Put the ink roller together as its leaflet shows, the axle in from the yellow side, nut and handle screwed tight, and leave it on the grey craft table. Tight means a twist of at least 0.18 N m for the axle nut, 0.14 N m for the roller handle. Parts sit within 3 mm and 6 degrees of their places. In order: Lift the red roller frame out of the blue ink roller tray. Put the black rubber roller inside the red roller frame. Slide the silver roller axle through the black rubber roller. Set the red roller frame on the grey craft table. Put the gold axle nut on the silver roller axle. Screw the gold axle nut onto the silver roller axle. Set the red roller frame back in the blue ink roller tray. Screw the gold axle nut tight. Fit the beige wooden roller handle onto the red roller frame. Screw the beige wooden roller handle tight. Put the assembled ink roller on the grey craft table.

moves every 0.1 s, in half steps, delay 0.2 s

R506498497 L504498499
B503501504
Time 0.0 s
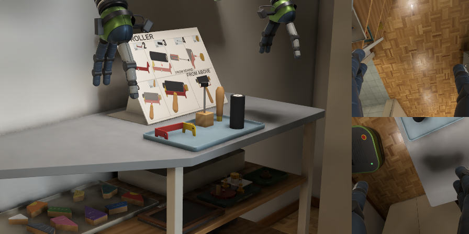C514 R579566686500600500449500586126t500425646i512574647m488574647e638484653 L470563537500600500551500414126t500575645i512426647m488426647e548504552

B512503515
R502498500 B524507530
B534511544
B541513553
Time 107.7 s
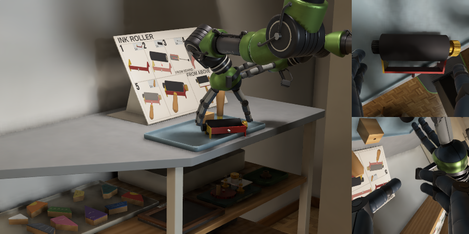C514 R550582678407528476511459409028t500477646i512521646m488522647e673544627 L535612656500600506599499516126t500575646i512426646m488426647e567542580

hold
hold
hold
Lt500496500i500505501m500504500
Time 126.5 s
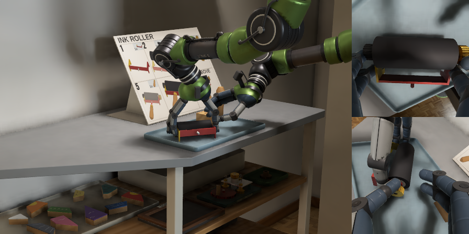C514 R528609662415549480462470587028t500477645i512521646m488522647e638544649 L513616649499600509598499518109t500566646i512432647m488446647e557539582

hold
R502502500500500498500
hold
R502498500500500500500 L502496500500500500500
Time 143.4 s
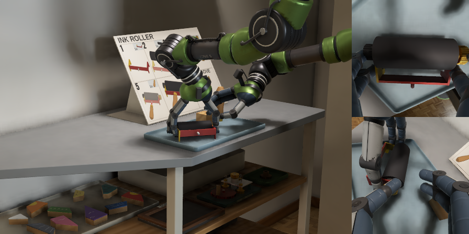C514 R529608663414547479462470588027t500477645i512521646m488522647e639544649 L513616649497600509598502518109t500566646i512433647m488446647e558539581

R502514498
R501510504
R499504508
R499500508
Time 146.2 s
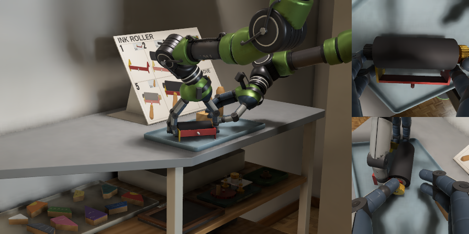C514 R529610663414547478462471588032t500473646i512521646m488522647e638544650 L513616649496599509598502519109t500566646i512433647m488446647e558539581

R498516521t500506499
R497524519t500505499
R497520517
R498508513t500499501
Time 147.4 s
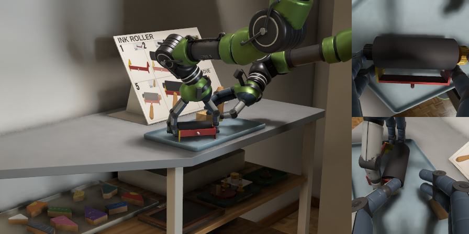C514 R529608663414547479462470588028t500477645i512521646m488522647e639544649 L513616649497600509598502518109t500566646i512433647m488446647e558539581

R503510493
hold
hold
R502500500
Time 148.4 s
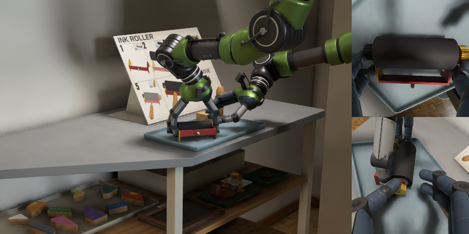C514 R529610662414547478462470588029t500476645i512521646m488522647e639544649 L513616649496599509598502519109t500566646i512433647m488446647e558539581

R499500514
R497502517t500503500
R497506519
R497510519t500506499
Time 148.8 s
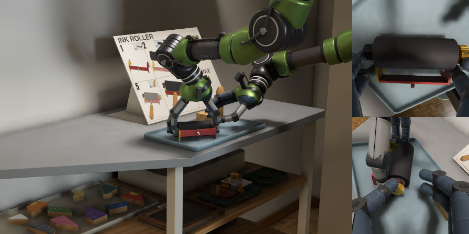C514 R529610664414547478462471588033t500472646i512521646m488522647e637543650 L513616649496599510598502519109t500566646i512433647m488447647e558539581

R497518519t500508498
R497528519504502497500t500509498
R498524513t500503500
R498510511t500499501
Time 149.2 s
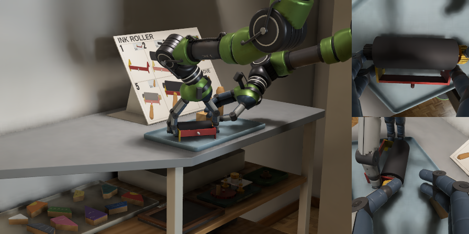C514 R528613667414547478462471588024t500481644i512521646m488522647e635542653 L513616649497600509598502519109t500566646i512433647m488446647e558539581

R499492508t500498501
R499478506t500497501
R501468494t500497500
R506466479
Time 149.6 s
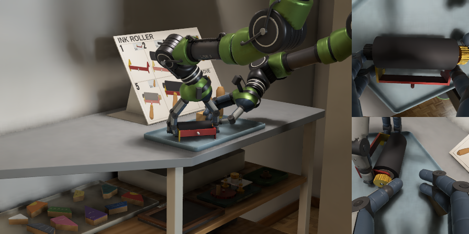C514 R528613669415547479462471588025t500479645i512521646m488522646e634542653 L513616649497599509598502518109t500566646i512433647m488447647e558539581

R510478466
R511492461t500499500
R509506472
R505512483 Lt500475504i500520504m500521500
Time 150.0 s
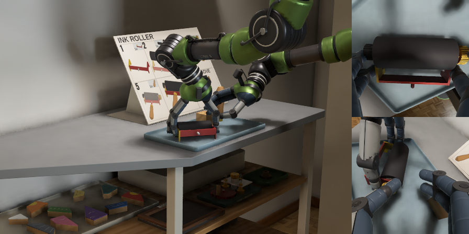C514 R529609663415548479462471588028t500477645i512521646m488522647e638544650 L513616649497599509598502518109t500566646i512433647m488447647e558539581

R503514495
R502510500
R501506506
R500502510
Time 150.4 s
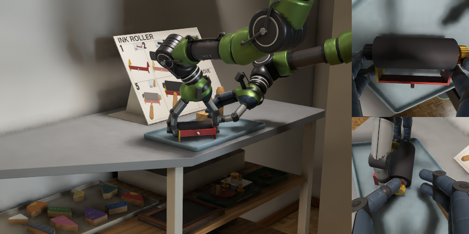C514 R529610662414547479462471588027t500477645i512521646m488522647e638544649 L514616649497599509598502518109t500566646i512433647m488446647e558539581

R499502514t500499501
R497504517
R497506517
R499510514
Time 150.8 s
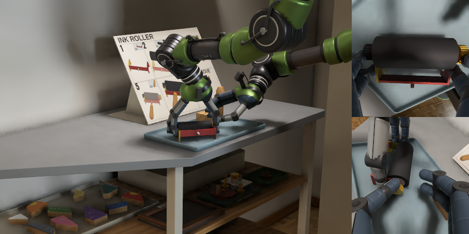C514 R529610665414547479462471588027t500477645i512521646m488522647e637543650 L514616649497600509598502519109t500566646i512432647m488446647e558539581

R498516513
R500520512
R500518510t500497501
R500510510t500496501
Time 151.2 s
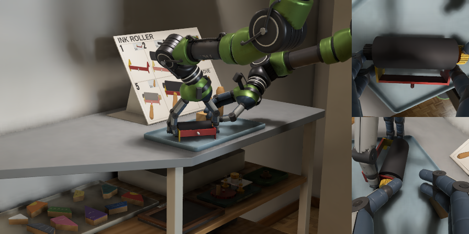C514 R528613667414547479462471588026t500479645i512521646m488522647e635543652 L514616649497600509598502518109t500566646i512433647m488446647e558539581

R499498508
R499482506t500496501
R501468494
R505464481t500500499
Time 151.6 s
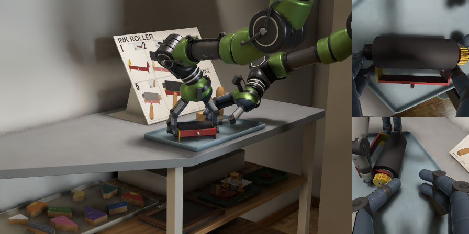C514 R528613669415547479462471588029t500476646i512521646m488522646e634542654 L514616649497599509598502518109t500566646i512433647m488446647e558539581

R510476466t500501499
R511492461
R509506470t500501500
R505514483
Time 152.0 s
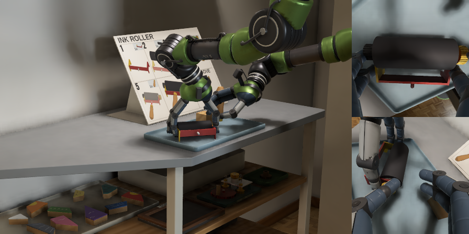C514 R529609663415548479462471588029t500476645i512521646m488522647e638544650 L513616649497599509598502518109t500566646i512433647m488446647e558539581

R503514495
R502510502
R499504506
R498502511
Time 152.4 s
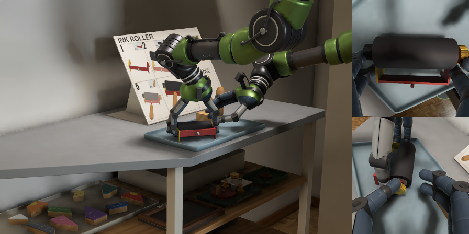C514 R529610662414547479462471588028t500477645i512521646m488522647e639544649 L513616649497599509598502518109t500566646i512433647m488446647e558539581

R499502514
R497502517
R497506519
R497512519t500504500
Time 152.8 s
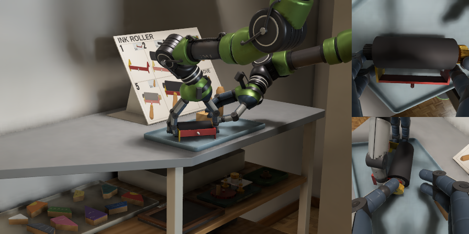C514 R529610664414547478462471588031t500474646i512521646m488522647e637543650 L514616649497599509598502519109t500566646i512432647m488446647e558539581

R499518514t500502500
R500520512
R500518510
R500510510t500497501
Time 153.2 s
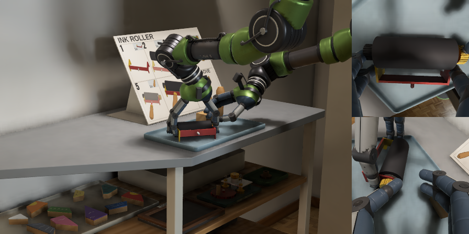C514 R528612667414547479462471588025t500480645i512521646m488522647e635543652 L513616649497600509598502519109t500566646i512432647m488446647e558539581

R497496509t500496501
R499480506t500496501
R501468494
R507466481t500499500
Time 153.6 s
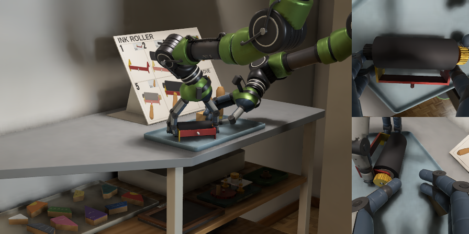C514 R528613669415547479462471588028t500477646i512521646m488522646e634542654 L513616649497600509598502518109t500566646i512432647m488446647e558539581

R510476466t500501499
R509490462
R509506470t500501500
R505514483
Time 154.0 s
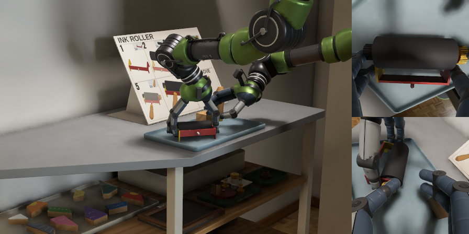C514 R529608664415548479462471588028t500477645i512521646m488522647e638544650 L513616649497599509598502518109t500566646i512432647m488446647e558539581

R503514495
R500510502
R501504506
R500502510
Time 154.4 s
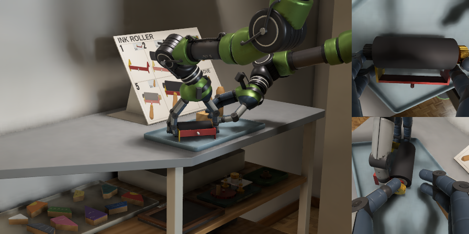C514 R529610662414547478462471588028t500477646i512521646m488522647e638544649 L514616649497599509598502519109t500566646i512432647m488446647e558539581

R499502514
R497502517
R497506519t500502499
R497512519t500503499
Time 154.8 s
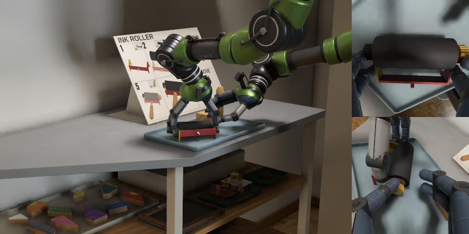C514 R529610664414547478462471588031t500474646i512521646m488522647e637543650 L514616649497599509598502519109t500566646i512432647m488446647e558539581

R499518514t500502499
R500520512
R500518510t500498501
R500510510
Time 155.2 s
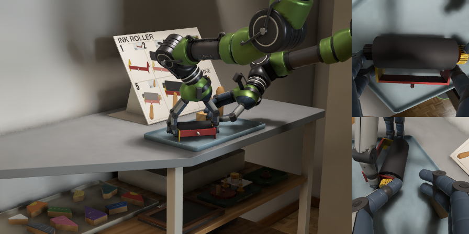C514 R528612667414547479462471588025t500480644i512521646m488522647e635543652 L513616649497600509598502519109t500566646i512432647m488446647e558539581

R497496509t500497501
R499480506t500497501
R501468496
R507466481
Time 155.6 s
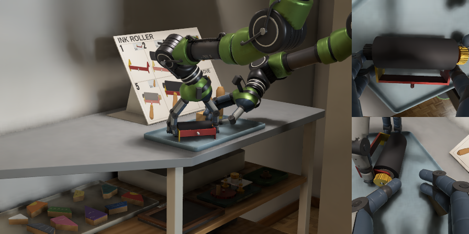C514 R528612669415547479462471588028t500477645i512521646m488522646e634542654 L513616649497600509598502518109t500566646i512432647m488446647e558539581

R510476466t500501500
R511492461t500501500
R509506470
R505512483
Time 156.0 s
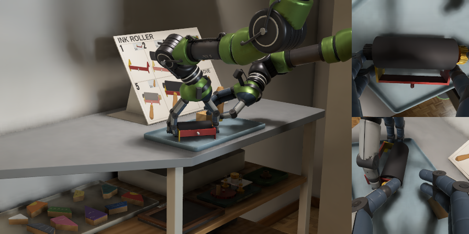C514 R529608664415548479462471588028t500477646i512521646m488522647e638544650 L513616649497599509598502518109t500566646i512432647m488446647e558539581

R503510493
R502506498
hold
Rt500499500
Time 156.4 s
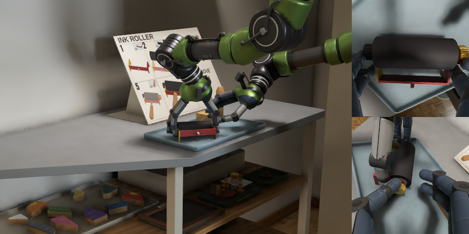C514 R529610662415547479462471588027t500477646i512521646m488522647e639544649 L514616649497599509598502518109t500566646i512432647m488446647e558539581

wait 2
R500504502
R499506504
R499504506500500500500
R498502511
R497502515t500499500
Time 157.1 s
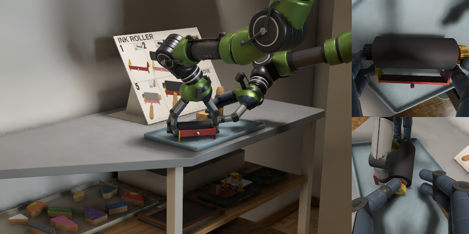C514 R529610662414547478462471588028t500477645i512521646m488522647e638544650 L514616649497599509598502519109t500565646i512432647m488446647e558539581

R497504517
R497508517t500502500
R497514517t500504500
R499520514
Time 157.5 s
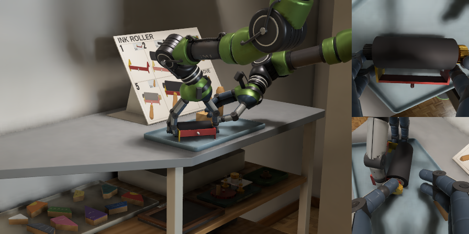C514 R528610665414547478462472588030t500475645i512521646m488522647e636543651 L514616649497599509598502519109t500565646i512432647m488446647e558539581

R498520513
R500518510
R500510510t500497501
R499496508t500496501
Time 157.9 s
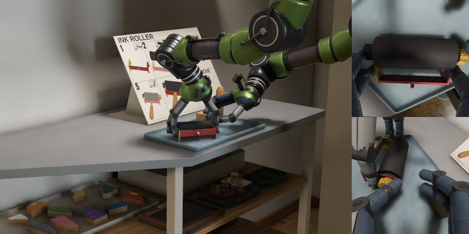C514 R528613667414547478462471588025t500480645i512521646m488522647e634542653 L513616649497600509598502519109t500565646i512432647m488446647e558539581

R499482506
R501470496
R505466481
R508476466t500501500
